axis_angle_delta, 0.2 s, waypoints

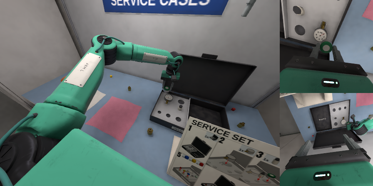R 616 -154 555, 0 0 -100, 0 100 0, 110. L 683 85 136, 0 1 -100, -14 99 1, 43. Base. Head 26 43. Camera 131 36 569, 66 32 -69, 43 -90 0

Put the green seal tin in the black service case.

right position: 0.0 0.0 0.0
left position: 0.0 -4.3 -0.2; rotation: -0.27 -0.74 -0.62 0.8; gripper: 3.8
base: 0.0 0.0 0.0
head: 0.0 0.1
